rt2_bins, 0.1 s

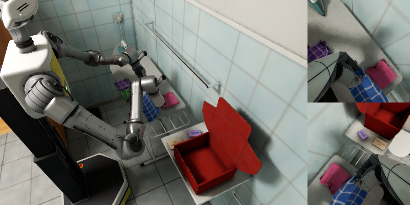R 612 -68 161, 19 71 -68, 19 -71 -68, 0, tips 18 45 133, 24 58 135, 7 54 135, -11 52 131. L 612 125 162, 19 -71 -68, -19 -70 68, 0, tips 18 -48 132, 25 -60 135, 7 -59 134, -11 -56 131. Base. Camera 283 -881 999, 24 67 -70, 92 -39 -6

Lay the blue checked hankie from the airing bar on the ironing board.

0 131 127 123 128 129 127 255 128 128 128 128 128 128 128 128 128 128 128 128 131 127 123 128 129 128 255 128 128 128 128 128 128 128 128 128 128 128 128 128 128 128
